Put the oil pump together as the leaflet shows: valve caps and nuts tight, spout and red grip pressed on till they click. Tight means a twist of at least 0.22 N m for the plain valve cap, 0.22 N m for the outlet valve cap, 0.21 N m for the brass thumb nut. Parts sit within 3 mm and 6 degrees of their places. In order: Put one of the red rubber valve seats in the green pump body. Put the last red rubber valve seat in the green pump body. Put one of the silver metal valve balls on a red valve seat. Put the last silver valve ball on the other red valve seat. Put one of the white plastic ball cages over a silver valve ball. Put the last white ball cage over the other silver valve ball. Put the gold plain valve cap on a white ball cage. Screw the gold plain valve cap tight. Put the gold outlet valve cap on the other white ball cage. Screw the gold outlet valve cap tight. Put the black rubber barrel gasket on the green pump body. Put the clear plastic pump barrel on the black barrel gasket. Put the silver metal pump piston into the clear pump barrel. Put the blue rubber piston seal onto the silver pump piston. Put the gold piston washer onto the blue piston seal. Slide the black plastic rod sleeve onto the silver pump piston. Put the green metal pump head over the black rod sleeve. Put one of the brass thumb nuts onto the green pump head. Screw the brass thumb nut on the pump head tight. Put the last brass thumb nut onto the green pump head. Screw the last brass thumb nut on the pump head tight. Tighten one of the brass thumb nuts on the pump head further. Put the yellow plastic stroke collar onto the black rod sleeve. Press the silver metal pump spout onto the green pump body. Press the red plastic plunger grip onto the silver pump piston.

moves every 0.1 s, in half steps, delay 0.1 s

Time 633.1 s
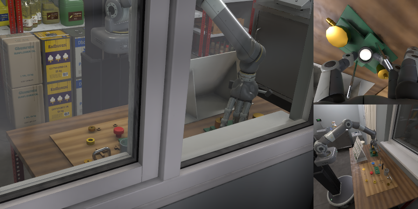C526 R591696626500600500450500413044t500465675i530618663m500532678r470622659e530579688

hold
R500502500
hold
hold
hold
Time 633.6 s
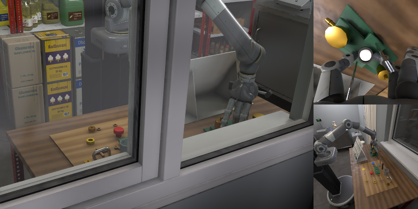C526 R591696626500600500450500413044t500465675i530618663m500532678r470622659e531579688

Ri500503498
Ri500501500m500499500r500501500
Rt500498500m500502500
Rt500497500i500499501m500503500
Rt500495500m500505500
Rt500492500i500502498m500508500
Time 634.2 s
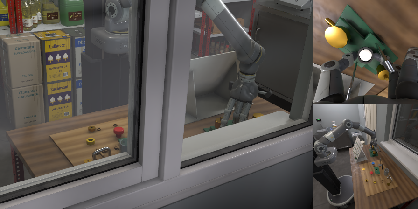C526 R591696626500600500450500413047t500463675i530618663m500534678r470622659e531579688

Rt500494500i500505496m500507500r500501499
Ri500506495r500502499
Ri500505496
Ri500505496r500501499
R500502500
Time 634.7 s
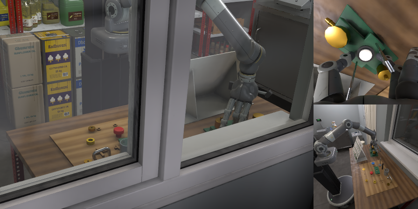C526 R591696626500600500450500413061t500457675i530622659m500541678r470624658e530579688

Rr500502498
hold
Rr500504496
R500492500
R500476500
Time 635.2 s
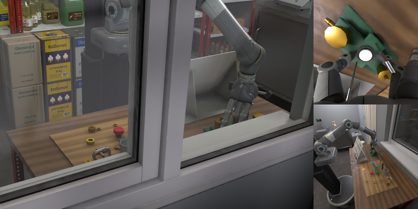C526 R591696626500600500450500413061t500457675i530624657m500541678r470622659e530579688

R499466502r500504496
R498464499
R498474499
R500488500
hold
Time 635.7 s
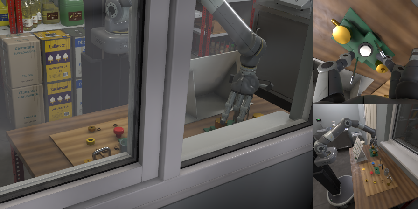C526 R591689626500600500450500413061t500457675i530624657m500541678r470622660e529575689

hold
hold
R494486494t500496501m500503500
R488472486
R478460476t500497500m500503500
R471458472500498500500
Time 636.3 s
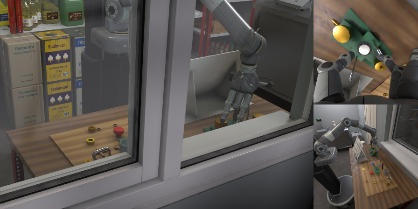C526 R589685625500600500450500413066t500454676i530624657m500543678r470622660e527572689

R466458468
R463462467502498501500
R460466462
R456470460500498500500
R449472456
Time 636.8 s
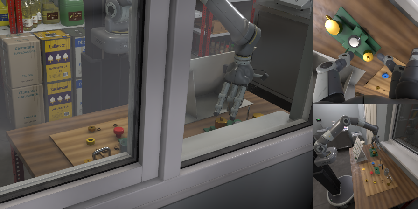C526 R579674615500600500452500412067t500454676i530624657m500544678r470622660e521568686

R444470452500498500500
R441468449
R442468453500498500500
R443472456
R440476457501498503500
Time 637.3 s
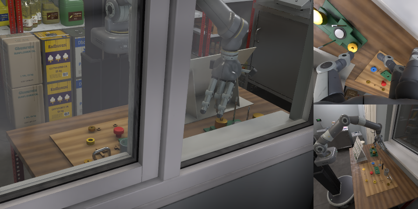C526 R564666602501600500454500411067t500454676i530624657m500544678r470622660e512566681

R437484456
R434492457500498500500e464502476
R432496457
R432498457500498500500
R433500461500496500500
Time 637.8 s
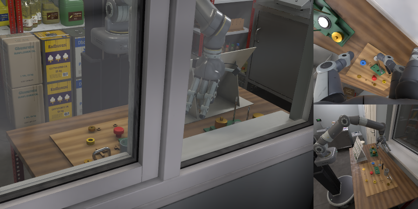C526 R548663591500600500455500411067t500454676i530624657m500544678r470622660e505567675

R432502463
R432500465
R431500467500498500500
R430502469
R428506470499498502500
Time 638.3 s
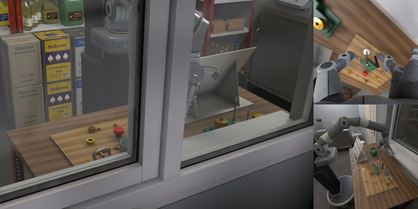C526 R528663579500600500458500409067t500454676i530624657m500544678r470622660e495569669

R433506472
R441506474500498500500
R446506478
R447506481
R447512483498498499500
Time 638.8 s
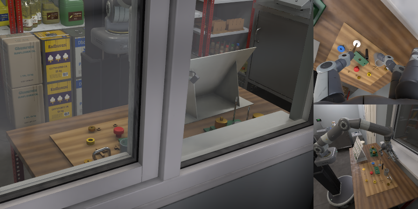C526 R511665572500600501459501409067t500454676i530624657m500544678r470622660e488572665

R444520484
R436528483500498500500
R432532482
R435532481
R442532483499498502500
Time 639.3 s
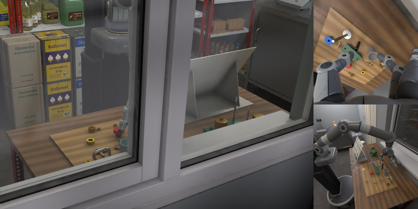C526 R494672567500600500461500408067t500454676i530624657m500544678r470622660e480576660

R453536489
R461538491
R475534494
R486528498
R496516501
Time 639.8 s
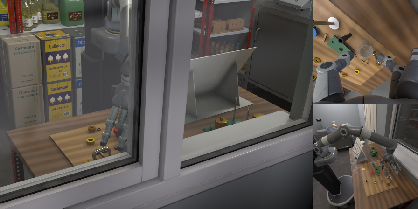C526 R483681564500600500461500408067t500454676i530624657m500544678r470622660e476581657

R500504500
hold
hold
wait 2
R500512500
R500526500
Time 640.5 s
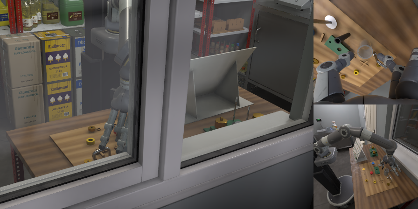C526 R483683564500600500461500408067t500454676i530624657m500544678r470622660e476582657

R500532500
R500530500
R499524502
R500518500
R500510500
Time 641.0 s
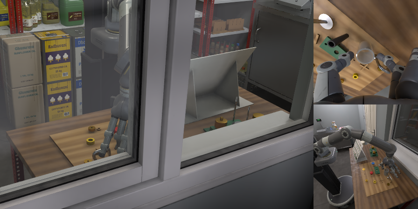C526 R483690564500600500461500408067t500454676i530624657m500544678r470622660e476585656

hold
hold
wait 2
Rt500505500m500495500r500503497
hold
Rm500495500
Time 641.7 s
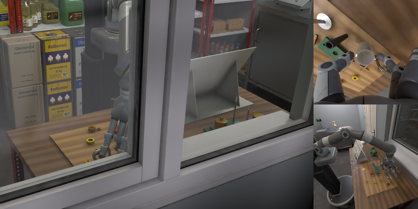C526 R483691564500600500461500408062t500456676i530624657m500541678r470621660e476585656

Rt500505500m500495500
Rt500505500m500495500
Rt500505500m500495500
Rt500505500m500495500
Rt500499500m500495500
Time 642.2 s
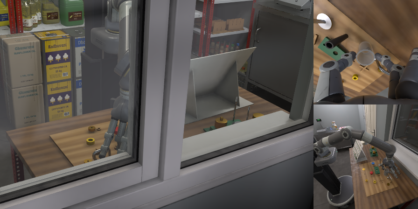C526 R483691564500600500461500408051t500461676i530624657m500536678r470621660e476585656

Rt500503500i500499501m500495499r500503497
Rt500507498i500496504m500489497r500499500
Rt500511498i500493506m500486496r500495504
Ri500491507r500493505
R500492500t500511498i500490507m500485496r500494504
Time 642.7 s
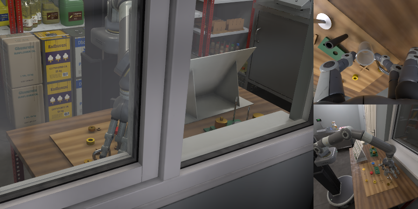C526 R483691564500600500461500408048t500462676i530616664m500534678r470613667e476585656

R500476500i500493505r500497502
R505458504r500499500
R511442506
R520430511i500502499
R529422516
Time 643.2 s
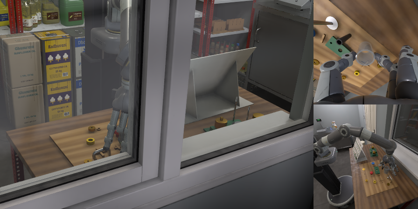C526 R484681565500600500461500408048t500462676i530606672m500534678r470603673e477580658

R539420523
R544420525
R551426529
R560438534
R564450536503502499500
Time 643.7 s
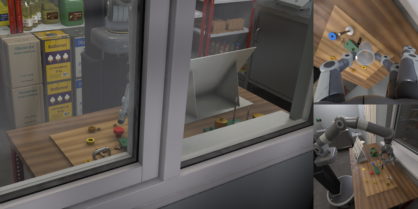C526 R498659573500600499461499408048t500462676i530608670m500534678r470602674e483564668

R563460533
R555472531
R548482528500500500500
R546490526
R546496526500502500500e513490513
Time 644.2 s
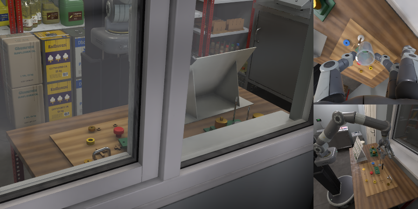C526 R512652581500600500460500408048t500462676i530608670m500534678r470602674e488559674

R546500526
R546502526
R553506530
R560512534
R569514539502502501500
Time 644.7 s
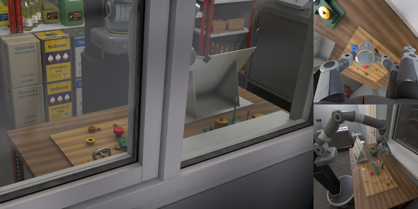C526 R526653589500600500460500409048t500462676i530608670m500534678r470602674e493556678

R575514541
R579514543
R580516545
R583516548500502500500
R587518550
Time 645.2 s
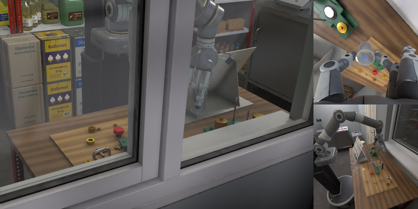C526 R547657601499600500459500409048t500462676i530608670m500534678r470602674e502556683

R587518550498502499500
R584518546
R580516545
R580516545501502498500
R578516545
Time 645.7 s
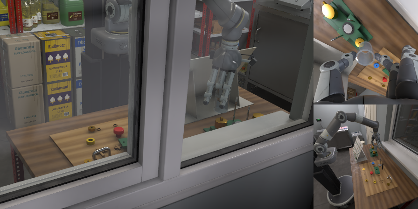C526 R572662616500600500456500410048t500462676i530608670m500534678r470602674e515560689

R573514541
R564520536
R553532530
R541544522
R529548516500502500500
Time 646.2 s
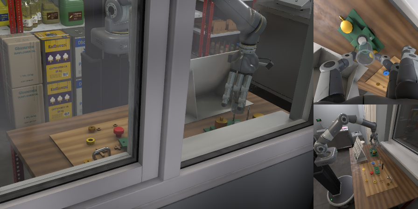C526 R587669624500600500456500410048t500462676i530608670m500534678r470602674e522565691

R518544510
R507536504
R502524501
hold
hold
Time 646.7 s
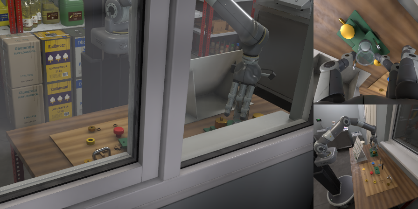C526 R591679626499600500455500410048t500462676i530608670m500534678r470602674e527571690

hold
hold
R500508500
R500516500
R499518502
R498512499
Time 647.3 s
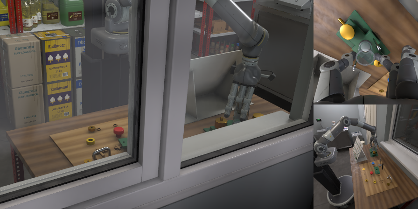C526 R591680626500600500456500410048t500462676i530608670m500534678r470602674e527571690

R500504500
R501500498498500499500
hold
R497500501
hold
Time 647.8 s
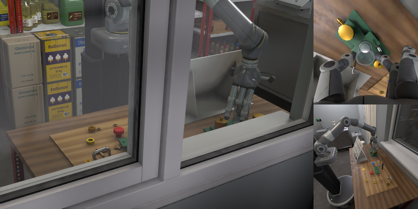C526 R591682626500600499455499410048t500462676i530608670m500534678r470602674e527572690

R499500502
hold
R502500501
R500504500
R498508499
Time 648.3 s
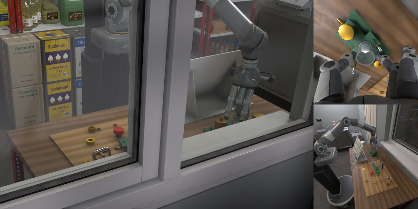C526 R591683626500600499455499410048t500462676i530608670m500534678r470602674e527572690

hold
hold
hold
Rt500505499m500493499r500503498
Rt500501500m500499500r500501500
R500500500t500498500m500501500
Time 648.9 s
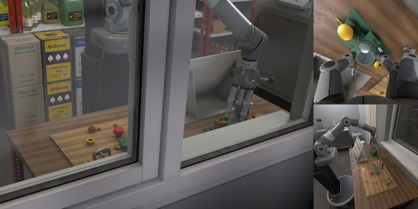C526 R591683626500600499455499410049t500462676i530608670m500535678r470601675e527572690

R500496500t500497500m500502500
R500478500t500496500m500503500
R500458500t500493500i500505497m500507500r500507496
R496446499t500495500i500508494r500513491
R491442495t500497500i500511491r500515489
